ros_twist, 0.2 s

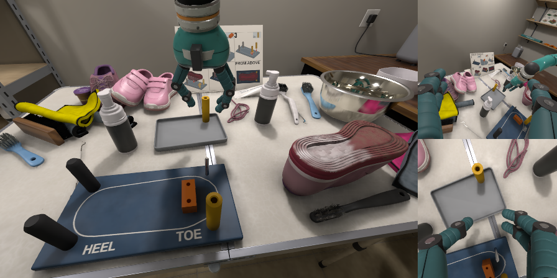R 505 -34 122, 23 -7 -97, -23 -97 1, 46, tips 0 -32 145, 12 31 147, -12 31 147. L 443 357 406, 67 -72 -20, -68 -69 24, 126, tips 0 75 145, 12 -74 147, -12 -74 147. Base. Head -6 41. Camera 189 -9 293, 75 -8 -66, -10 -99 0

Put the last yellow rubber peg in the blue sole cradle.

right_twist: {linear: {x: 0.233, y: -0.011, z: 0.002}, angular: {x: -0.02, y: -0.02, z: 0.10}}
right_gripper: {position: 0.046}
right_thumb: {thumb_x: 0.000, thumb_y: 0.000, thumb_z: 0.000}
right_index: {index_x: 0.000, index_y: 0.000, index_z: 0.000}
right_middle: {middle_x: 0.000, middle_y: 0.000, middle_z: 0.000}
left_twist: {linear: {x: 0.000, y: 0.000, z: 0.000}, angular: {x: 0.00, y: 0.00, z: 0.00}}
left_gripper: {position: 0.126}
left_thumb: {thumb_x: 0.000, thumb_y: 0.000, thumb_z: 0.000}
left_index: {index_x: 0.000, index_y: 0.000, index_z: 0.000}
left_middle: {middle_x: 0.000, middle_y: 0.000, middle_z: 0.000}
cmd_vel: {linear: {x: 0.000, y: 0.000}, angular: {z: 0.00}}
head: {pan: 0.00, tilt: 0.00}
